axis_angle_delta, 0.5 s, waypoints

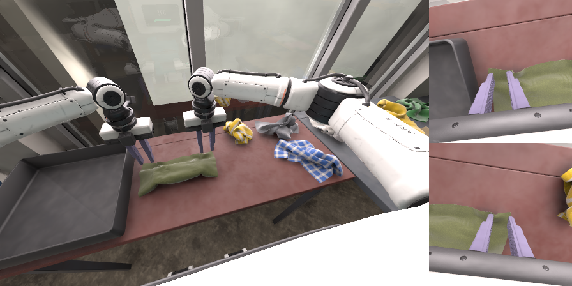R 498 -76 842, -3 1 -100, 0 -100 -1, 30. L 499 149 842, -3 0 -100, 0 -100 0, 27. Base. Head -14 49. Camera 146 -19 1276, 64 -16 -75, -25 -97 0

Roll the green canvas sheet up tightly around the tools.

right position: 0.1 -0.2 -2.7; rotation: 0.03 -1.00 -0.03 1.2; gripper: 2.6
left position: 0.1 0.1 -2.7; rotation: 0.03 -1.00 0.01 1.3; gripper: 2.6
base: 0.0 0.0 0.0
